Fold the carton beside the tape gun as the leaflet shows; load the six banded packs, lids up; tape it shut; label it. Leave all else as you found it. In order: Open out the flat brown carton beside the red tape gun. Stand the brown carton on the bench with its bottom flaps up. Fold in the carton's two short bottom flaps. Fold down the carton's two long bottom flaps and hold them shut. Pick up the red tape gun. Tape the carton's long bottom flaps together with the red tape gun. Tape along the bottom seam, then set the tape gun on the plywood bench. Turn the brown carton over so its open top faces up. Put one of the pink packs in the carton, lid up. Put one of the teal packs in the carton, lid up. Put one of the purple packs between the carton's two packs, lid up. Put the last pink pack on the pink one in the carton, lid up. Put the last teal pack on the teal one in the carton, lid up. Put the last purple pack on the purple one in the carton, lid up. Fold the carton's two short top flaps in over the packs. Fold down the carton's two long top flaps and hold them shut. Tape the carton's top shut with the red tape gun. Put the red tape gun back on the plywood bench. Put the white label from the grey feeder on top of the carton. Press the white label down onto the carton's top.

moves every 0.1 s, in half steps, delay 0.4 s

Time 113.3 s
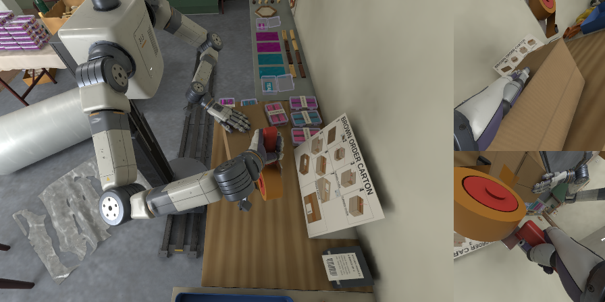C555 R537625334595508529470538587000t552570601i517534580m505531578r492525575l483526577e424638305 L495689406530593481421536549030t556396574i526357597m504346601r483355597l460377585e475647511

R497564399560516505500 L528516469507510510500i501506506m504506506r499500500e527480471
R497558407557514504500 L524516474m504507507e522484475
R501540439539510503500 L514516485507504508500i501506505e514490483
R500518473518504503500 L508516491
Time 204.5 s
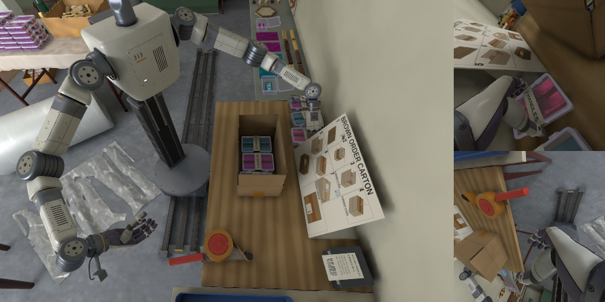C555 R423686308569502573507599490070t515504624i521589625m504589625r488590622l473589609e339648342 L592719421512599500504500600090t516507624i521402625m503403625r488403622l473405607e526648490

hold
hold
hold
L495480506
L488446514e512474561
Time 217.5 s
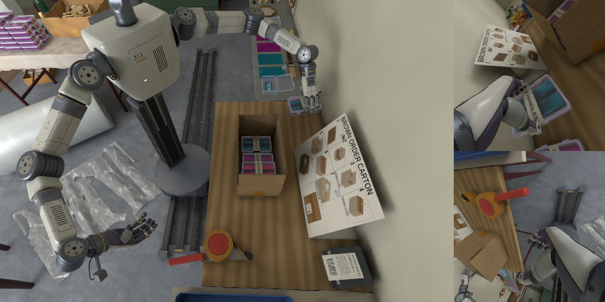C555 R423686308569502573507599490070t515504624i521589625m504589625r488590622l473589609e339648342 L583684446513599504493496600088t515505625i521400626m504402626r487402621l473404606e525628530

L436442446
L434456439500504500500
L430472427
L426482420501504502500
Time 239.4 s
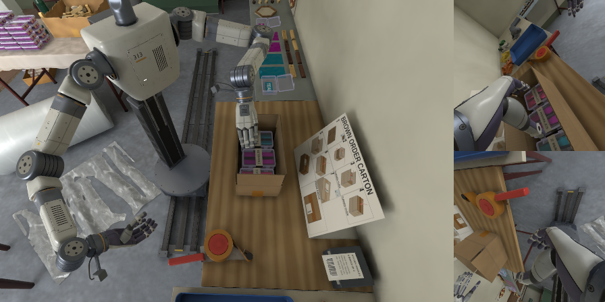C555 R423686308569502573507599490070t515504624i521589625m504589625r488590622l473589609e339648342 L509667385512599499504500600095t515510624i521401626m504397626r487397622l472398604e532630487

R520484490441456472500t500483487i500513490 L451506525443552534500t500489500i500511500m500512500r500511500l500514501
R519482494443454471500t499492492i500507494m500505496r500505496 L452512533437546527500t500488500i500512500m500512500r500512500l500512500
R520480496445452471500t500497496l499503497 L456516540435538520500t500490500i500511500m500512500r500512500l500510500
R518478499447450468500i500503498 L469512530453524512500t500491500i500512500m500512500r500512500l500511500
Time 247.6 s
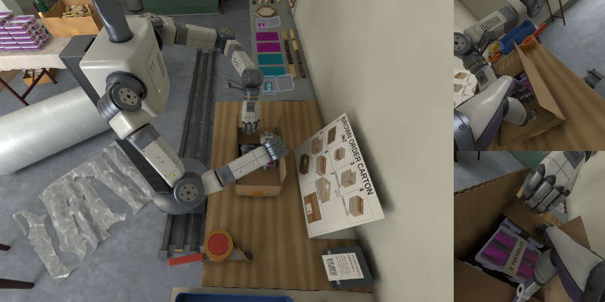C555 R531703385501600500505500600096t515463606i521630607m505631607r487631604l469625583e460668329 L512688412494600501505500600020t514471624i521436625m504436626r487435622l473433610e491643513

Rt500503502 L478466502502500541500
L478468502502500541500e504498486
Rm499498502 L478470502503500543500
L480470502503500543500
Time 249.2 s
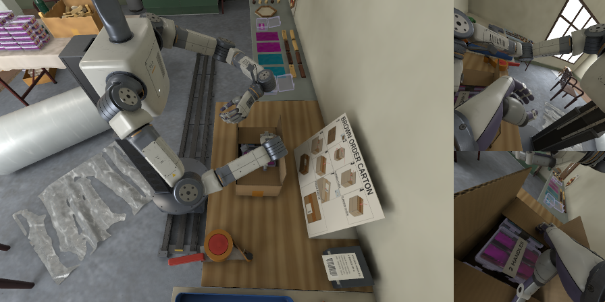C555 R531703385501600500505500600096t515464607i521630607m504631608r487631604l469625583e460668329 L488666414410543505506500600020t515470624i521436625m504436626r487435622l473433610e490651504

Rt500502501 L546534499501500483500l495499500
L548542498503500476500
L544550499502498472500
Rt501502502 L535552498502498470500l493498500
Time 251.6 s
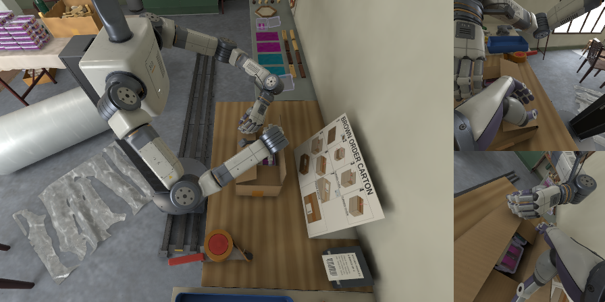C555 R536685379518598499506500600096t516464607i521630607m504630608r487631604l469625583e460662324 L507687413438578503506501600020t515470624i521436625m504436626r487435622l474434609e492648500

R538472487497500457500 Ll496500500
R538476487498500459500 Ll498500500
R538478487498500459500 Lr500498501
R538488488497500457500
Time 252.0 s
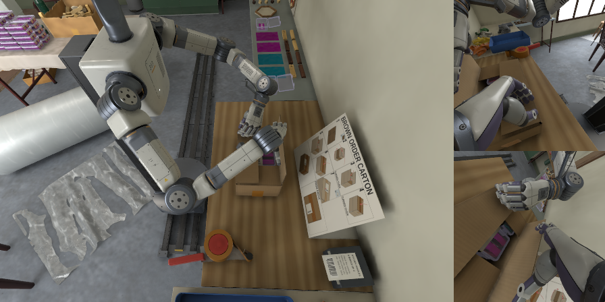C555 R544679377544590497506500600096t515464607i521630607m504630608r487631604l469625583e457662321 L507693413450587502506501600020t515470624i521436625m504436626r488436621l469434609e490650504

R539500490497500457500 Lr500498502
R538512495497500457500 Lr499498502l498501500
R539522497498500459500
R529528500497500463500 Ll498501500
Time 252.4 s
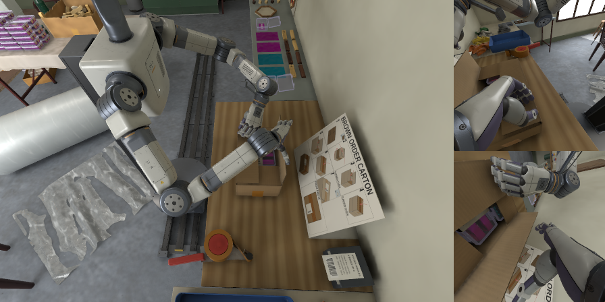C555 R551674374567574496506500600096t515464607i521630607m504630608r487631604l469625583e453664319 L507693413450587502506501600020t515470624i521436625m504436626r488436621l469434609e490650504

R502530499499500477500 Lr499497502l498501500
R473528502
R459526502
R455526503499500504500 Ll499500500
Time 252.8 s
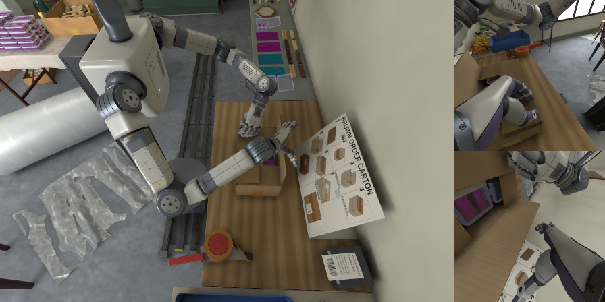C555 R559675373585553495506500600096t515464607i521630607m504630608r487631604l469625583e448669321 L507693413451587502506501600020t515470624i521436625m504436626r488436621l468435609e490650504

R452530502499500511500 Ll499500500
R449534503499498519500 Lr499497502l501499500
R447542503498498528500 Ll502499500
R449546503498498534500i508499501 Ll504498500
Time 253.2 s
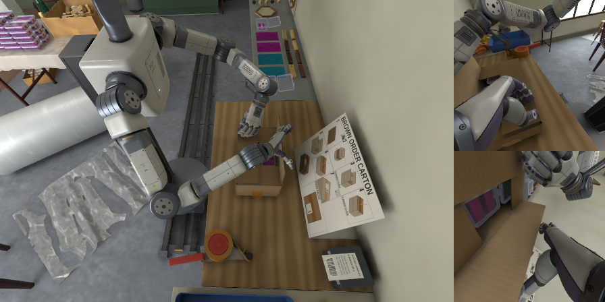C555 R555679373588547495506499600096t515464607i518630607m504630608r487631604l469625583e441672320 L507693413450587502506501600020t515470624i521436625m504436626r488436621l466436609e490650504

R455548503497498539500i509499501 Ll504498500
R463548503498498540500i510499502
R473548502496498543500i508498502 Lr499496502l503499500
R484552501499498544500i508498502e530500510
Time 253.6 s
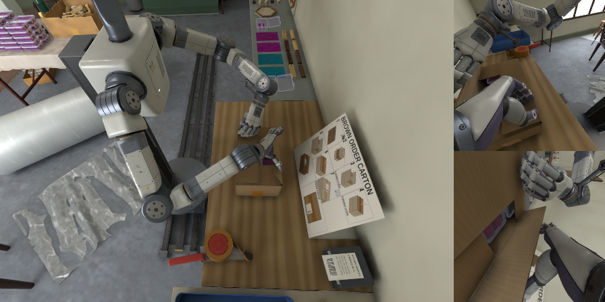C555 R545684374582557496506498600096t515464607i515631606m503630608r487631604l469625583e435672317 L507693413451587502506501600020t515470624i521436625m504436626r487436622l468435609e490650504

R492558500499498544500i507497503 Ll501500500
R500550500497500539500t501500500 L495504504
R514512498495500525500i507496504 L482486503e500490515
R527472498i505495504 L470466505r500496501e502482522
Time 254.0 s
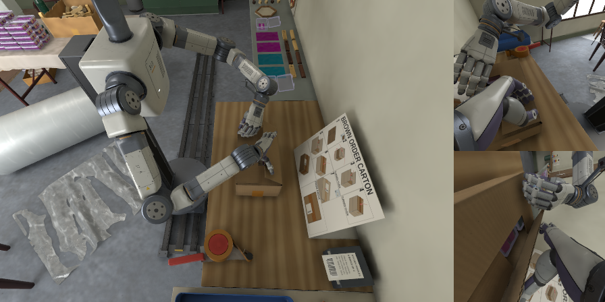C555 R538693374562579498506498600096t514464606i520631605m504630608r487631604l469625583e438670316 L507693413451587502506501600020t515470624i521436625m504436626r487436622l472433609e490650504

R535452498497500503500i502494504 L463454503
R535448498i501494504 L463448503r500500499
R532444497i501495504 L469444501r500503499
R527440498i500497502 L475442501
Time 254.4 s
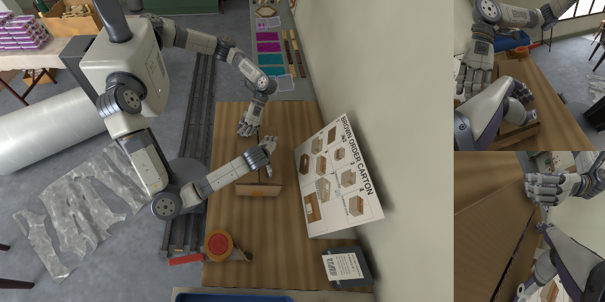C555 R538697374548588499505498600096t515464606i525633605m504630608r487631604l469625583e443670319 L505691413450587502505500600020t515470624i521436625m504436626r487434622l473433609e490649505

R521436500i496501499 L479440500
R515444500i495503497 L484446501
R508464500 L492468500
hold
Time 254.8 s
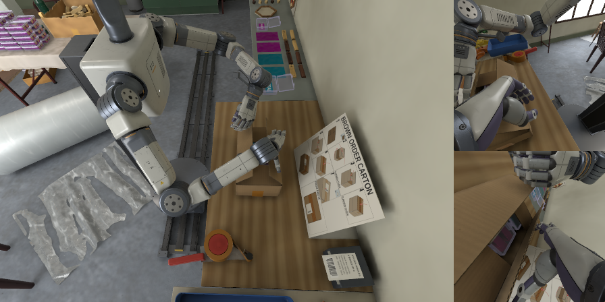C555 R545685374547588498505500600096t515464606i526626610m504630608r487631604l469625583e453665320 L498679414450587503506500600020t515470624i521436625m504436626r487434622l473433609e491645510

L500500500
hold
hold
Lt509496500i501491501m500497501
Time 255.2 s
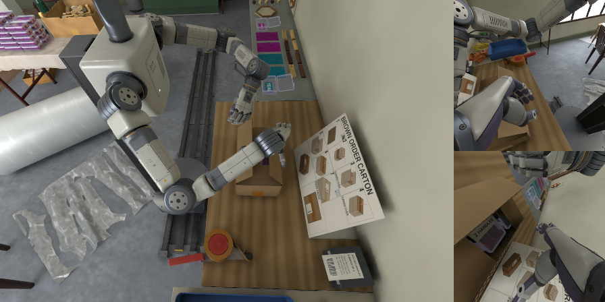C555 R547678374547588498505500600096t515464606i522629607m504630608r487631604l469625583e457662320 L496672414450587503506500600020t515470624i521436625m504436626r487435622l473433609e492642511

Lt534482494i502470500m500483504r500490502l499497500
Lt548463480i504438486m500451502r498468502l495485499
Lt542448465i504438478m500424484r496440490l490465492
Lt510442456i504451472m501431473r496433475l489457484
Lt492457465i502478482l492464481
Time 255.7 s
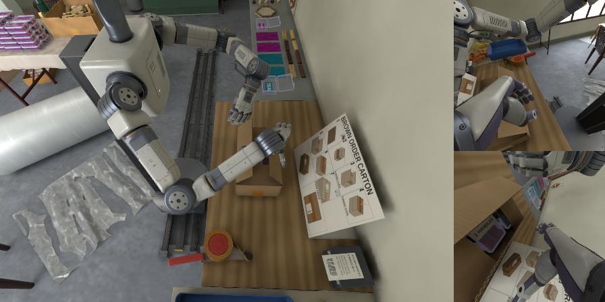C555 R547678374547588498505500600096t515464606i521629607m504630608r487631604l469625583e457662320 L496672414450586503506500600020t517470624i521434626m504435626r487435622l473433609e492642511

Lt488478482i501491491r499479483l497480487
Lt492492493i500497496m500495495r500494494l500492493
R499500496t500503503i500497503m500497503r500496503l501497503 Lt496498499r500497497l500494494
R490504467499516504500t500510509i500489510m500488510r500488510l503490511
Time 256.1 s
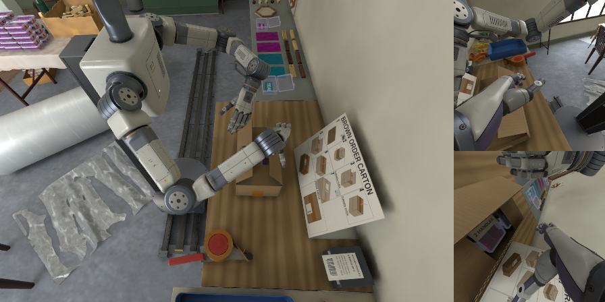C555 R547678374547588498505500600096t515464606i521629607m504630608r487631604l469625583e457662320 L496672414450586503506500600037t567410586i526362603m504355611r483368610l462394600e492642511

R479508429499534511500t500512510 Lr500499498
R468510401500550515500t500510508i500487509m500488509r500489509l502493508 Lm500500499r500498498
R466508393500556515500t500507504i500485509m500488508r500488508l501490508 L499500496499498498500
R465508396502560514500t500505502i500487507m500488507r500488507l500489509 L508510485502488487500m500500499r500499498
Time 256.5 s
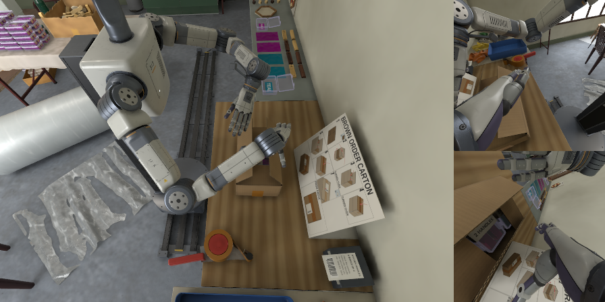C555 R547678373547588497506500600096t515465608i521628608m504629609r488629606l470623585e456662319 L496672414450586503506500600029t556396574i527357597m505346602r482355598l461379588e492642511

R464508402503562511500t500504502i500488506m500488505r500488505l500489507 L517522472505474469500r500498498e505478509
R465510412507562510500t500504502i500488503m500488502r500488503l500488507e438492468 L525530463506464458500
R463512419509564510500t500506504i500490502m500489501r500490501l500492504 L528530460501458454500r500499498
R459518427513564509500t500508504i500487500m500487500r500487500l500496502 L529528458495456456500m500500501r500498498
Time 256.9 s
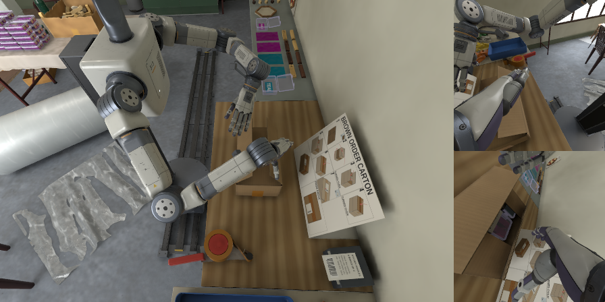C555 R540680354536592484538502593096t515477617i521612621m504613622r488614618l472610598e444659310 L496672413451587502505500600029t555396574i527357597m505347602r482355597l460377586e492642511

R456524436514564511500t500510504i500489499m500487500r500489500l500493503 L531524457491456457500
R448534447514564511500t500513503i500490500m500488500r500488500l500487502 L532524459488454462500r500499498
R442540453514562512500i500488500m500488500r500488500l500487502 L534524461488452466500r500498498
R435548457514562512500t500514500i500487500m500488500r500488500l500488500e434514501 L533522463486450469500
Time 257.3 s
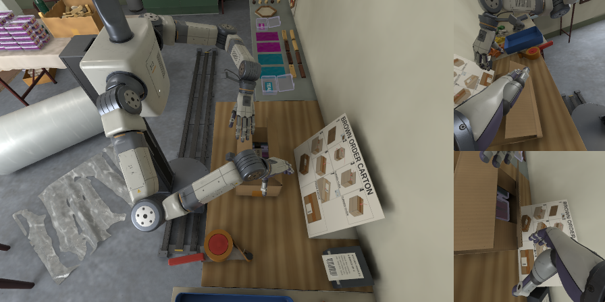C555 R534681339522595477568502573096t515482620i521598626m504600625r488601622l472599605e435658306 L501678408471596497484498599029t555396574i526357597m505347601r483355598l460377585e493638512

R429552459516562512500t500512500m500490500r500489500l500496500 L531518464485448471500r500499498
R423556460514564511500t500511500m500495500r500495500l500496500 L528514467484446474500r499498498
R421554459511564509500t500512500m500497500r500496500 L525516474485444477500
R419546453507564504500t500512500 L521524481486442481500
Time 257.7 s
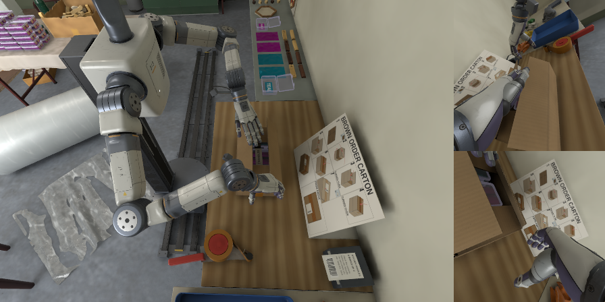C555 R522688327505598481594502534071t515497625i521582625m504583625r488584622l473582609e420658302 L509683398502599485453514587029t555396574i526357597m505347602r483356599l460377585e491644509

R417538448506564500500t500501500i500499500m500499500 L516536489489440484500
R417528439501566498500t501509499i500494499m500497499 L505550496493456490500r500498498e464560457
R418520435498564494500t500502500i499500500m500500501 L496562499e471540481
R419514430495564491500t501513499i500496500m500498500 L489570503e477530499
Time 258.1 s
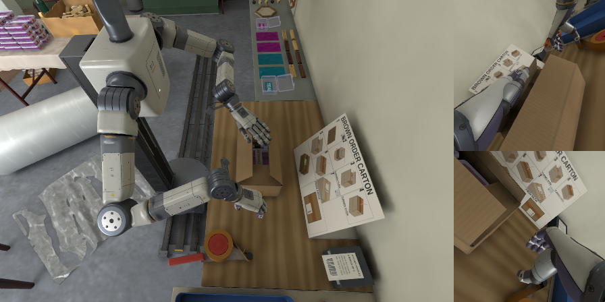C555 R507698320493599491600507493049t515511624i521575625m504575625r488576622l473577609e405662306 L515685392523595480430531564029t555396574i526357597m505347602r482355598l460377585e486659500

R416510429495562489500t500501501i500503501m500501501 L482570503e476530503
R414510428493562490500 L478570504r500501501e474528504
R411516426492562488500t499496500m500501500 L482578503504498505500t499500501l500501501e475526501
R412522430492558488500 L490576503t499500501e479522500
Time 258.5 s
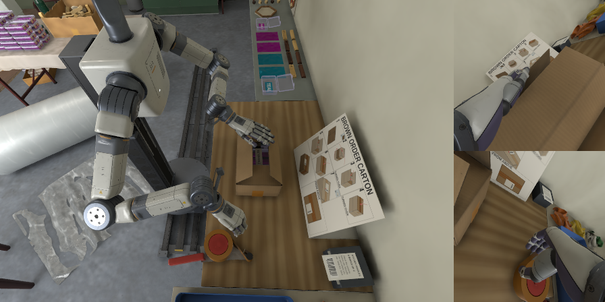C555 R493703309492600495590505457039t515518624i521571625m504573625r488575622l473577609e393667312 L517693391533592482419538544029t555396574i526357597m505347602r482354596l460377585e481667495

R410528435492556488500 L495576504t501500501i499502503r500502502e480520498
R406530445493552490500 L490564503i499505507m500503502r500501501l500502502e482518497
R400530453491550490500 L490554503i500506508m500503503e487514498
R430522469494536493500 L493542504i500505507r501502503
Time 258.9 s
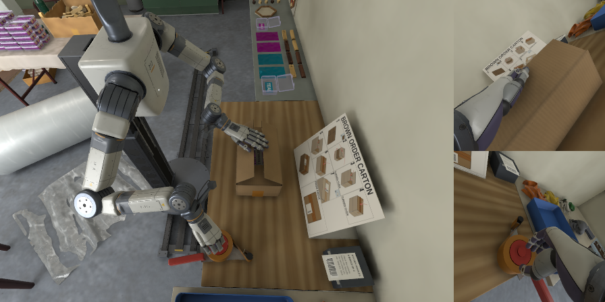C555 R473705294499600493560495421040t515520625i521574626m504574625r488575622l473577609e376673327 L512704391537591480420542543032t554396574i528353592m504345600r482354596l460376584e475673496

R468512484 Li501505506m500503503r501503503
Lt503502502i501504505l500502502
Li501505506m500504504r501505505
Lt503503502l500502503
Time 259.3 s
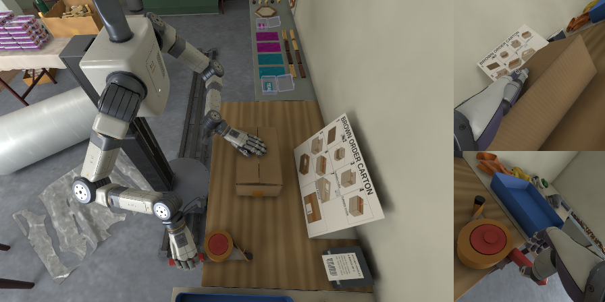C555 R455711283504599487529487405040t515519624i521574626m504574625r488575622l473577609e367677341 L511714391536591481419541543031t554395573i526354594m504344598r482353595l460377584e473675495

Lt503503503i501505506r501504504
Lm501504505r501504505
R504502501 Lt503503503i501506506
Lt504503503m500504506r500505507l499503503
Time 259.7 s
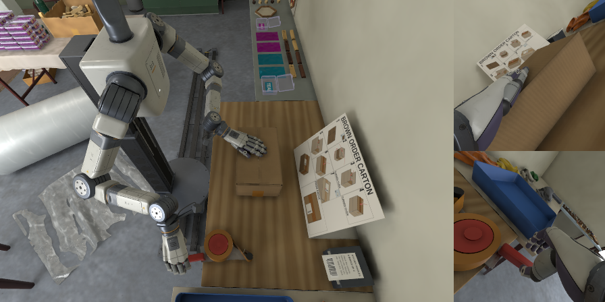C555 R453712282504599487525486404040t515519624i521574626m504574625r488575622l473577609e367677341 L511714391536591480420541543031t554395573i526354594m504344598r482353594l460377584e473676495

R504502499 Li501506507r500505506
Li500508508m500506507r500506507
Lt504503503m500508509r500505506
Li500508508r500506507
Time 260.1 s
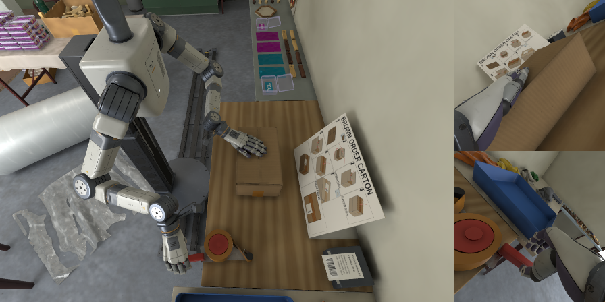C555 R454712282503599487526486404040t515519624i521574626m504574625r488575622l473577609e367677341 L512714391536591480419541542031t554395574i527355595m505344598r483353595l460377585e473675495

Lt505504503
R502510499500496500500t500502500i500498500r500498500l500498500 Lt503503503i501508508m500508508r501506506l500501501
R506538498500488500500t501507499i500496499m500498499 Lt505503502
R508562498500482500500t500502500i500498500m500499500 L495524506i500508508m500508508
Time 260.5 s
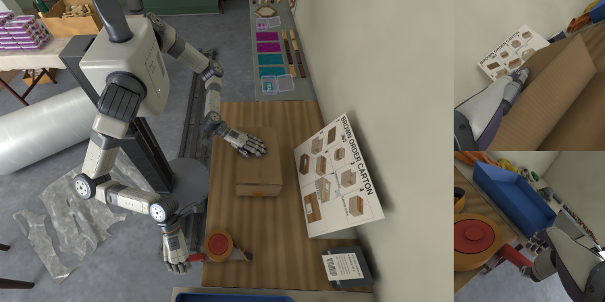C555 R454712282503599487526486404040t515519624i521574626m504574625r488575622l473577609e368677341 L512713391537591480420542542030t555396574i527356596m504346601r482354597l460378586e473676495

R508570498t500507499i500496499m500498500 Lt504504503
R504564499t500498501i500501501 L495522504t504504503
R502560499i500501500 Lt504503502m500508508
R502556499 Li500507508l500500499
R502548499 Lt504502501m500507508
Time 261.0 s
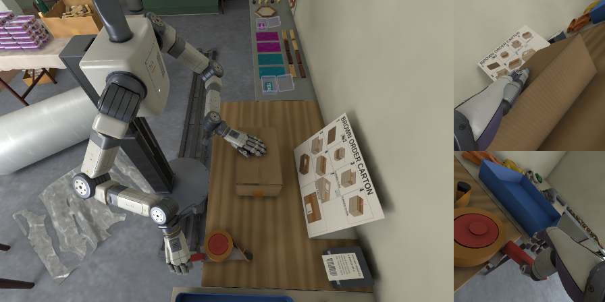C555 R455720282504599487533486407034t515523624i521571625m504573625r488573622l473575609e367677342 L512713391537591480420542542030t556396575i527357597m504346601r483355597l460378586e473675496

R502536499 Lm500508509r500505505
R500520500 Lm500507508l500499500
Lt503502500i500507507l500500501
R502502499 Ll500499500
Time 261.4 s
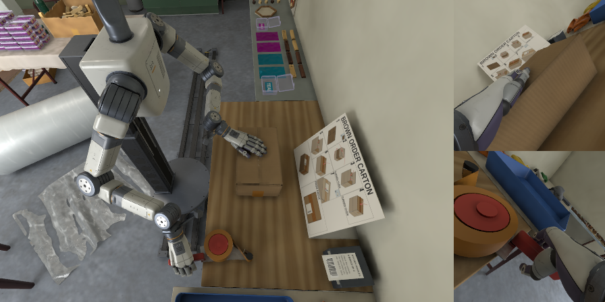C555 R455731282505599487534486407035t515522625i521572625m504572625r488573622l473575609e369680346 L512713391537591480420542542030t556397575i527357597m504347602r483355598l460378586e473675496

Lt503501500
Rt505498500i500495500m500495500r500496500l500496500 Lt506502500
Rt512497500i501494501m500493501r498493501l499490500 Lm500507507
Rt512497500i501487497m500488496r499488497l500488499 Lt501501501
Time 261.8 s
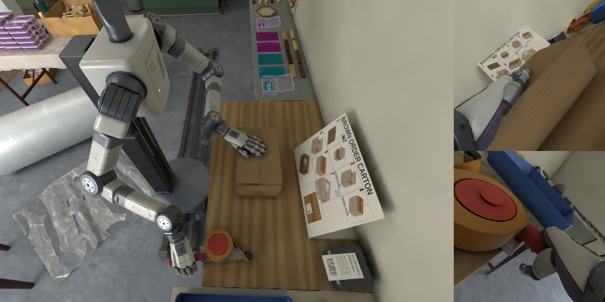C555 R455734282505599487534486407036t515521625i521572625m504572625r488573622l473575609e369681347 L512713391537591479420542542030t556397575i527357597m504346602r482356598l460377585e473675496

Rt511498499i501487496m501488495r500488496l500489499 Lt499500501
Rt510499499i500488496m501488495r501488496l502489498 Lt498500501i500507507
Ri499488495m501489494r501489495l503490497 Lt498500501
Ri499489495m500489494r501489494l504490497 L495524506m501508508
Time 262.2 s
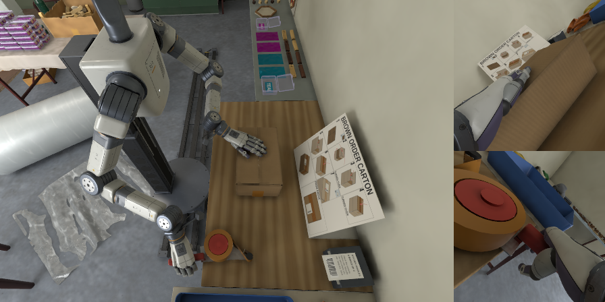C555 R455734282505599487534486407033t523519625i522567626m504567626r487568622l472569609e369681347 L512713391537591480420542542031t559397574i527357597m504346602r482355597l460377585e473675496

Ri499489494m500490493r502489494l504491496 Lt498500501r501505506
Ri498489494m500490493r502490493l503491495
Ri498490493m501491492r502491493l503491495
Ri498491493m500491492r501491492l503492495
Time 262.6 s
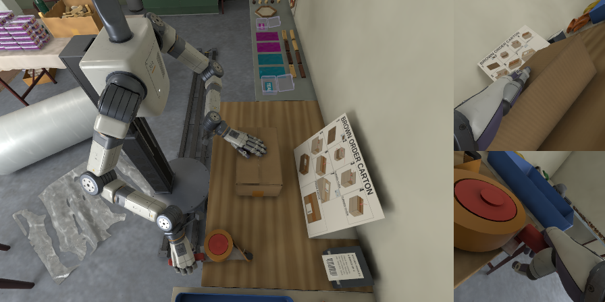C555 R455734282505599487534486407021t534518624i522553621m505553620r487555617l474556607e369681347 L512713391537591480420542542030t558397574i526357597m504346602r482355597l460377585e473675496

Ri497492493m500492491r501492492l503492494 Li501506507r501505505
Ri500495494m500492491r501492492l504493494 Lt498500502
Rm500493491r501493491l504493493
Ri501499497m500494491r501493491l504493493 Lt497500502i501506506
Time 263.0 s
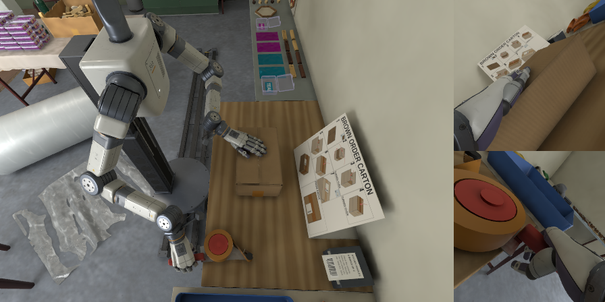C555 R455734282505599487534486407006t535518624i519538612m505539609r490540607l478544601e369681347 L512713391537591480420542543030t558397574i526357597m504346601r482355598l460377585e473675496

Ri501500497m500495491r501494491l504494493 Lt496499501m502508509
Rt507514499m500500496r500497494l500505501 Lr502505506
Rt506521497i500499497m500499495r500495491l501505501 Lt496499501i501507506
Rt503529491i499499496m500500495r500496492l501505501 Lt495499502
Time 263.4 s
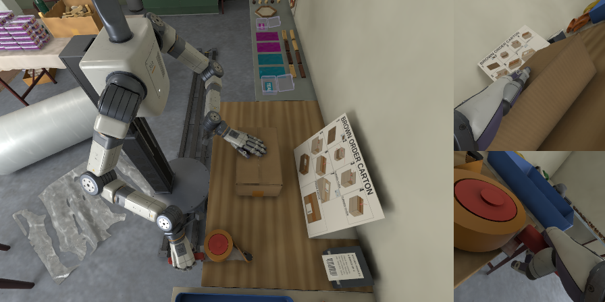C555 R455734282505599487534486407000t535518624i519532605m505531599r491532599l480536595e369681347 L512713391537591480420542543031t558397575i526356597m504346601r482355597l460377585e473675496

Rt500530488i499499496m500499494r501497492l504495493 Lr501505505
Rt498528485i499499496m500500495r500499494l504495493 Lt496500502i501508508
Rt498525484i500499496m500501496r500499494l503495492 Lt495499502r501504504
Rt497523482i500499496m500501496r500500495l504495492 Lr502505505
